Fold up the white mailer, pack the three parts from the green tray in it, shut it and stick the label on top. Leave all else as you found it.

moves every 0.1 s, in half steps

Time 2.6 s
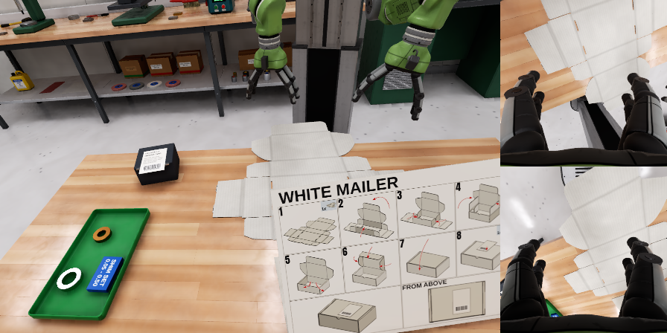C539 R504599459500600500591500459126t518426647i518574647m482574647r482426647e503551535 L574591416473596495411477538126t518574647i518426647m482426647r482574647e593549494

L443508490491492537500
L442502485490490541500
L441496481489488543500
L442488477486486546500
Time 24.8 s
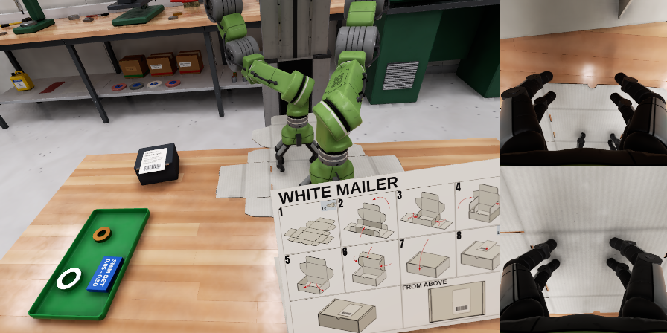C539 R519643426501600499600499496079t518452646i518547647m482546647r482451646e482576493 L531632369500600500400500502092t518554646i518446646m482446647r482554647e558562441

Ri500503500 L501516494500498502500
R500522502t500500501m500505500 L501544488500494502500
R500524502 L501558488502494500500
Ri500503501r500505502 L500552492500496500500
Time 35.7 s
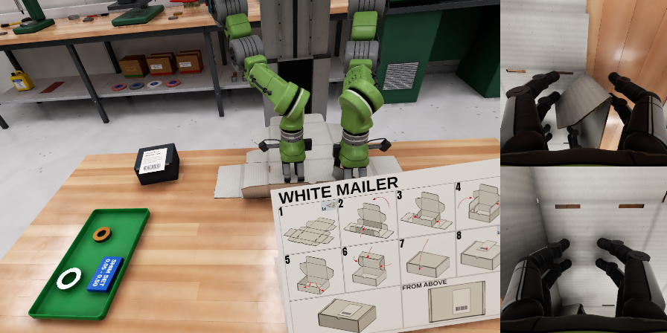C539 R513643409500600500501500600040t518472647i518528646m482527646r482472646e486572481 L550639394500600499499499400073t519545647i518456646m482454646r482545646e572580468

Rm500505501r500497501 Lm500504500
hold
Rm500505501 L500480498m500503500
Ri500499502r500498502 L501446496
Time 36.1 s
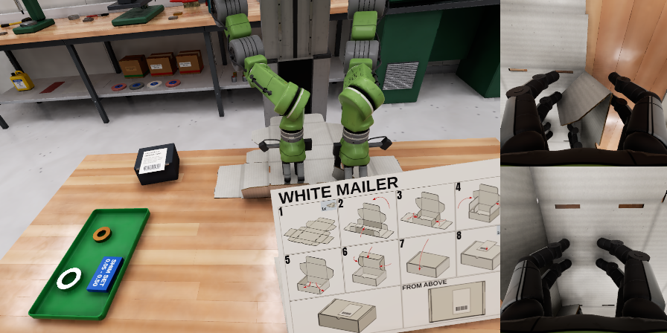C539 R513643409500600500501500600040t518472647i518528646m482528646r482471646e486572481 L550636394500600499499499400073t519545647i518455647m482456646r482545646e572580468

L499422496m500501500
L499416496m500499500
Rm500503501 L499434496
Rr500498501 L500468498
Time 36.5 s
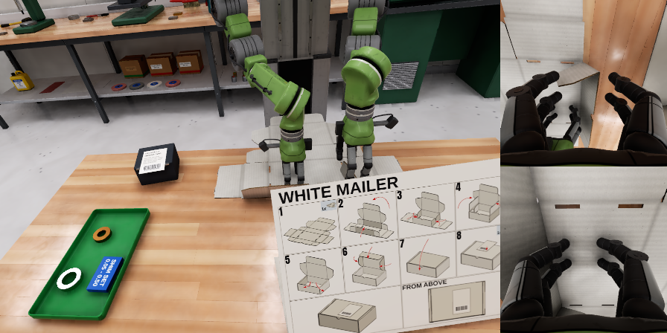C539 R513643409500600500501500600039t518472647i518528647m482531647r482471647e486572481 L550621393500600499499499400073t519545647i518455647m482456646r482545646e571576466

Ri500500501m500501501
hold
Rm500500501
Rm500499500r500499500
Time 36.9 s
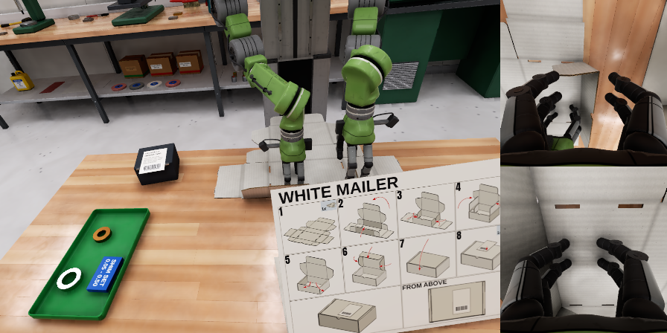C539 R514643409500600500501500600039t518472647i518527647m482530647r482471647e486572481 L550621393500600499499499400073t519545647i518455647m482456646r482545646e571575466

R498516508i500500501 L500500502t500498500i500502500m500502500r500498500
R496484509i500501500m500499500 L486500530t500493500i500507500m500507500r500492500
R493442513i500501500m500498500 L469500564t500488500i500512500m500512500r500488500
R490410508r500501500 L462504579t500488500i500512500m500512500r500488500
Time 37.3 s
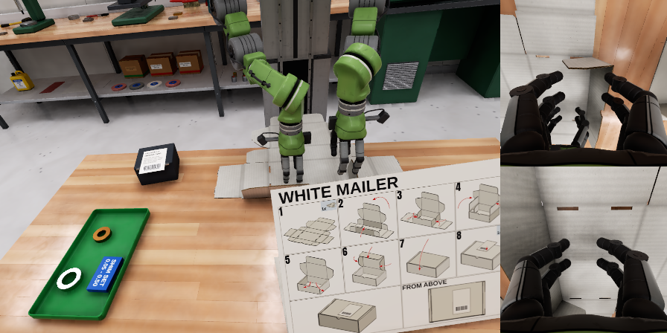C539 R513636410500600500501500600040t518472647i518528647m482529647r482470647e486571483 L546621401500600499499499400057t519536647i518463647m482464646r482537646e571577471

R485410502t500498500i500502499m500500499r500500499 L465508574i500507500m500507500r500493500
R473430483t500493500i500507499m500506499r500494499 L477520552t500493499i500510499m500510499r500490499
R463452458t500488500i500513500m500512500r500489500 L487530528t500499500i500501500m500501500r500499500
R452476436t500486500i500515500m500515500r500486500 L493540511t500498500i500503500m500503500r500497500
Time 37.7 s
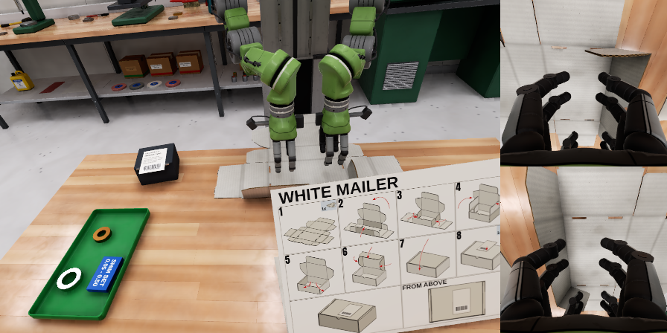C539 R506622405500600500501500600056t518463647i518536647m482536647r482464647e485566480 L541626411500600499499499400042t519529646i518471646m482471646r482529646e572579479

R443490422 L498542501t500487497i500517496m500516496r500484496
R440498419 L498542501t500498500i500502500m500502500r500498500
R437498420 L499540504m500498501
R439498423 L499538506r500507502
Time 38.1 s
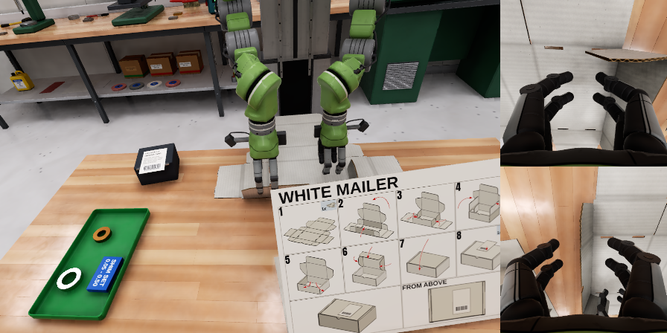C539 R493622387500600501501499600072t518456647i518544647m482544646r482456646e485563466 L541635411500600500499500400035t519526646i518475646m482475646r482525646e573582480

R441500423 L499536504i500496501m500496501
R447512431 L500534502
R457528442 L500532498
R472554462 L501530496
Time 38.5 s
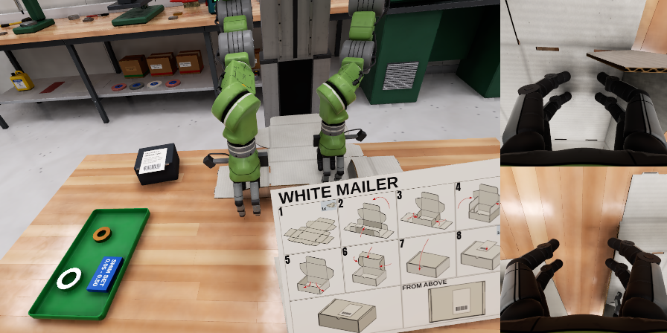C539 R482626373500600501501499600072t518456647i518544647m482544646r482456646e481560451 L540643411500600500499500400039t519527646i518473647m482472647r482527646e573583481

R485574484 L501524494
R495568528 L500516498
R500548566t500502500i500498500m500498500r500502500
R502528575t500503500i500495500m500495500r500505500 Lr500502501
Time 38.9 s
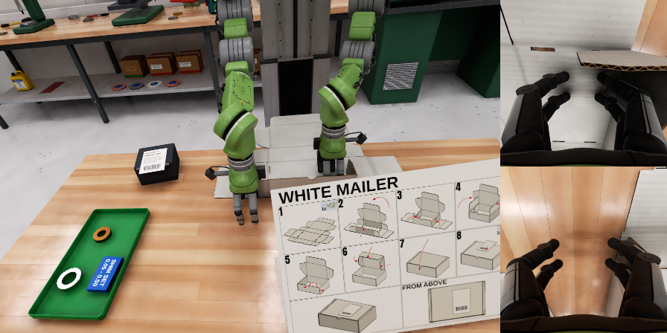C539 R481638380500600500502500600071t518457647i518544647m482543646r482457646e481565454 L540643410500600500499500400040t519527646i518471646m482471646r482527646e573583480

R501512560t500510499i500486499m500486499r500514499 Li500502501m500502501
R506504549t500519497i500474495m500475495r500526495 Lt500501500m500502501
R513502547t500525494i500466491m500468491r500534491 Li500502501m500502501
R522502545t500498501i500504501m500506501r500495501 Lr500502501
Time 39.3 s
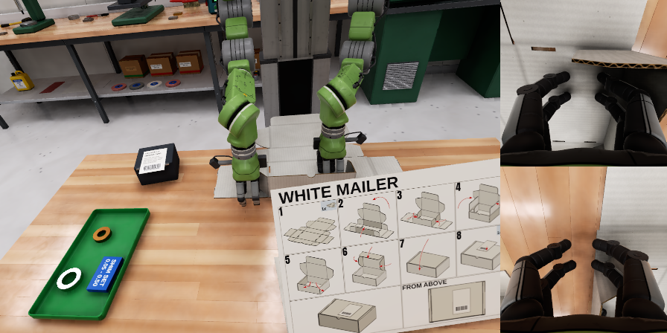C539 R483639391500600500501500600021t518478643i518516641m482515641r482485641e481569466 L540643410500600500499500400040t519527646i518472646m482471646r482527646e573583479

R531502543t500494503i500511504m500514505r500489504 Lm500503501
R537502534t500488503i500518505m500525506r500481505 Lt499501500
R539500526t500499500i500505501r500495501
R541500517t500501500m500508501 Lr500502501
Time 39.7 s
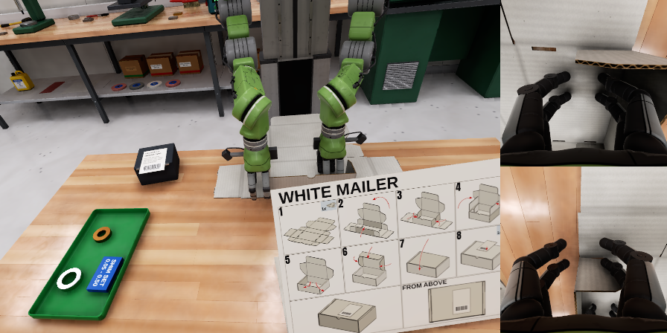C539 R490639398500600500501500600048t518468646i518532646m482537647r482468646e483571474 L540643410500600500499500400040t518528646i518472646m482472646r482528646e573583479

R541500510t500501500i500498500m500503500 Li500501501
R536500503t500503500i500497500m500496499r500503500 Lt501499500
R529500499t500504500i500495500m500493499r500505500
R523500498m500488499
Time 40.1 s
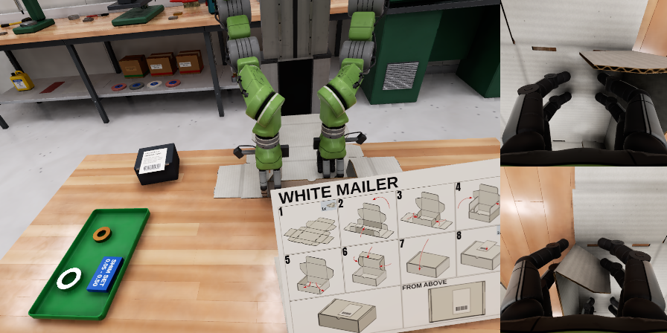C539 R497639399500600500501500600041t518471646i518528646m482534647r482471646e484571474 L540643410500600500499500400039t519528646i518473646m482472646r482528647e573583479

R519500497t500501500i500498500m500498500r500502500 Lr500502501
R517500496t500508498i500487497m500487497r500514497 Lm500502501
R516500496t500518494i500473490m500475491r500528490
R516500496t500528489i500462481m500461483r500540481 Li500500502
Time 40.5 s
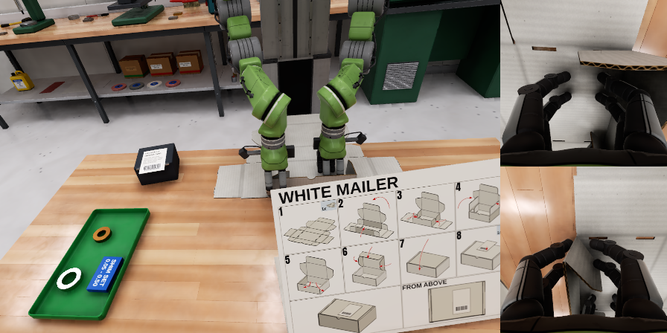C539 R501639398500600500502500600012t519482643i518510641m482518643r482482644e485571473 L540643410500600500499500400039t519527646i518473646m482472647r482528647e573583479

R516500494t500522490i500472485m500470486r500534483
R514498495t500521491i500480490m500479491r500533483
R515496498t500518493i500480491m500486496 Lt500501500
R515498498i500479489r500530484 Li500500501
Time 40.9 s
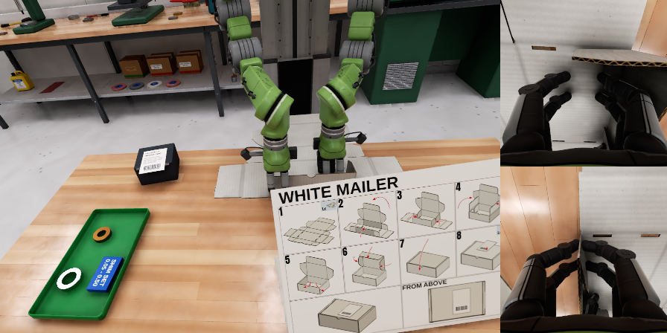C539 R502639396499600500502500600000t519490643i518503639m482508640r482489643e486571471 L540643410500600500499500400039t519527646i518473647m482473647r482528647e572583479

R515500498t500518492i500478487m500484494 Lr500503501
R513500497t500518490i500477485
R510500494r500529482
hold
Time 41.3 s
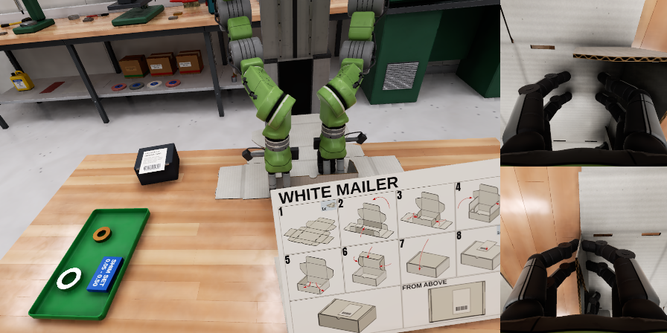C539 R503639395500600500502500600000t519490643i518503639m482509641r482490644e486570470 L540643410500600500499500400039t519528646i518473647m482473647r482528647e573583479

R507502498
Ri500476484 Lm500500501
Lr500502500
Li500499500
Ri500475483m500484494 Lm500499500
hold
Rt499515492i500478486m500487496r500525486 Li500498501
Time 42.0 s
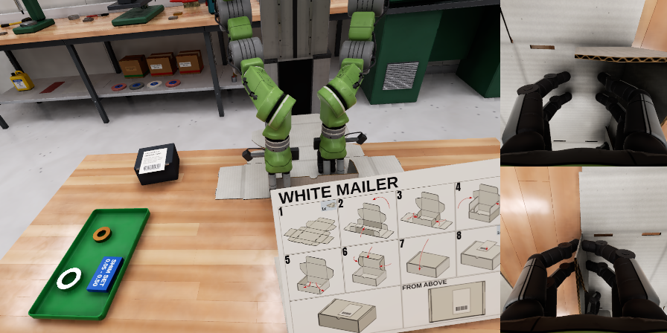C539 R503639395500600500502500600000t519490643i518503639m482509641r482490644e486570470 L540643410500600500499500400039t519528646i518472646m482473646r482528646e573583479

Rt500507497i500490495m500494498r500511495 Lm500499501
Rt500499500i500500501m500499500r500499500 Lm500498501
Ri500501500m500501500
Rt500499499i500502500m500502500r500499499 Lm500498502r500501501
